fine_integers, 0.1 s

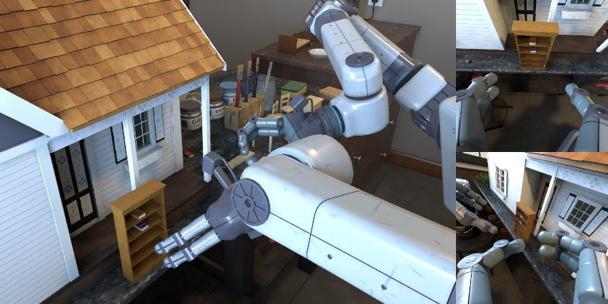R 590 -121 198, 95 6 -30, 15 -95 27, 19, tips 0 -19 129, 12 17 130, -12 18 130. L 684 16 154, 50 -50 -70, -72 -69 -2, 107, tips 0 63 145, 12 -62 147, -12 -61 147. Camera 712 494 561, -13 -86 -49, -99 15 0
59048,-12087,19772,23941,4210,17816,1909,0,-1882,12896,1152,1681,13022,-1151,1793,13048,68402,1611,15416,24461,-10497,10271,10724,0,6282,14549,1151,-6160,14698,-1152,-6144,14691

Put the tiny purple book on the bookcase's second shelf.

done
